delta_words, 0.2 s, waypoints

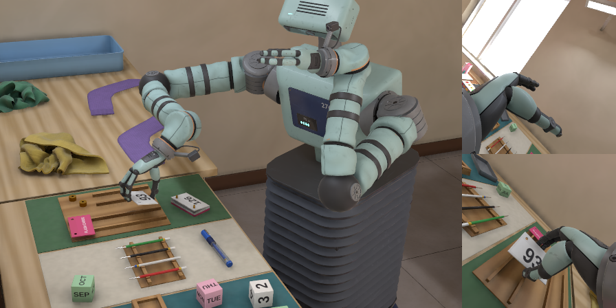R -194 806 1401, -13 97 -19, -85 -21 -49, 51, tips 12 7 104, 18 71 105, 3 71 105. L 93 418 1348, -98 1 22, 21 20 96, 81, tips 13 10 103, 18 -89 104, 3 -89 105. Base. Camera 868, 2 44 90, 100 -4 0

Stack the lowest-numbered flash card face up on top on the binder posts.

R right 45 down 2 away 24 ccw 6 tipleft 2 close 15t500503500i500497500m500499500 L right 0 tipaway 0 B500500500
